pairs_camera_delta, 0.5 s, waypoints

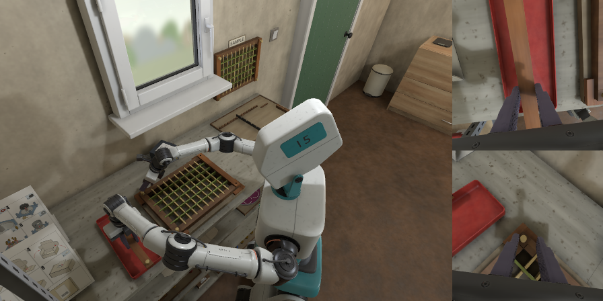R -396 168 1298, -52 56 65, 15 -69 71, 34. L -384 373 1092, -3 72 69, 71 -48 52, 29. Base. Camera 1147, 2 -72 -69

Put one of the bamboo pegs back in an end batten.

R: position x=-17 y=+6 z=+0 rotation rx=+0.2 ry=-2.7 rz=+0.4 | L: position x=+0 y=+0 z=+0 rotation rx=+0.1 ry=+0.0 rz=+0.0 grip=-29 | base forward=+0 left=+0 turn_left=+0.0
